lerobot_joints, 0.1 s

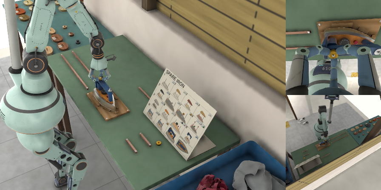R joints 14 7 140 5 25 105, 281 -73 124, 0 0 -100, -54 -84 0, 20, tips 0 -17 131, 16 7 132, -15 11 132. Torso joints 276. Base. Camera -293 -1497 1246, 40 67 -63, 86 -51 0
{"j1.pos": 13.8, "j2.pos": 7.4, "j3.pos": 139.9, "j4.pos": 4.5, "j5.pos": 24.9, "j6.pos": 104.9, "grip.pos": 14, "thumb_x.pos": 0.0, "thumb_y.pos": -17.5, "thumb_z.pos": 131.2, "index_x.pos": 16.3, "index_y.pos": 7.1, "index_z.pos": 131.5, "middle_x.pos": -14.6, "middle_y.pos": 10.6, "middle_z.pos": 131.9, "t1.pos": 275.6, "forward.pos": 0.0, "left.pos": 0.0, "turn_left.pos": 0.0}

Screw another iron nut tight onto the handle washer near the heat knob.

{"j1.pos": 13.8, "j2.pos": 7.4, "j3.pos": 139.9, "j4.pos": 4.5, "j5.pos": 24.9, "j6.pos": 117.8, "grip.pos": 3, "thumb_x.pos": 0.0, "thumb_y.pos": -4.0, "thumb_z.pos": 121.7, "index_x.pos": -3.7, "index_y.pos": -1.4, "index_z.pos": 116.0, "middle_x.pos": 3.9, "middle_y.pos": -2.5, "middle_z.pos": 115.4, "t1.pos": 275.6, "forward.pos": 0.1, "left.pos": -0.1, "turn_left.pos": 0.0}
